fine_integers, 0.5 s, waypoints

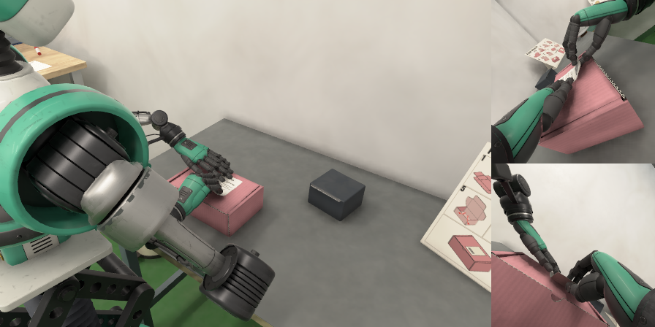R 399 -28 883, 83 9 -55, 55 7 83, 0, tips 16 40 124, 21 55 125, 4 55 125, -13 51 121, -28 53 109. L 459 79 821, 9 -23 -97, -21 95 -24, 30, tips 55 -104 74, 27 -143 97, 4 -155 100, -18 -144 98, -40 -123 85. Base. Camera -119 -642 1510, 61 56 -56, 68 -73 0
39894,-2848,88265,15397,17317,9225,1,1624,3984,12385,2130,5482,12477,407,5490,12452,-1263,5079,12127,-2787,5300,10867,45943,7923,82078,-3389,30390,-3635,3031,5550,-10373,7446,2692,-14342,9684,433,-15464,10001,-1780,-14448,9794,-4004,-12271,8544,0,0,0

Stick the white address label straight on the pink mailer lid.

39987,-2822,88137,15472,17245,9175,2467,1407,2429,12394,2131,6383,12570,405,6418,12549,-1268,6516,12130,-2797,6722,10876,45817,8221,80898,-3434,30702,-2745,1575,5564,-10366,7448,2583,-13887,10204,342,-14175,11306,-1692,-13986,10316,-3994,-12263,8549,12,22,-1
